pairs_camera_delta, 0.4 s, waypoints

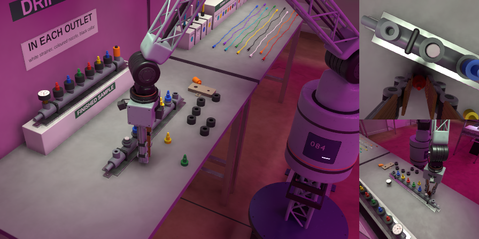R -123 121 1343, -4 81 58, 19 -57 80, 26. Base. Camera 919, 4 -81 -59

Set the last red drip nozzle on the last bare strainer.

position x=+1 y=-11 z=-8 rotation rx=+0.0 ry=-0.7 rz=-0.6 grip=-3 | base forward=+0 left=+0 turn_left=+0.0
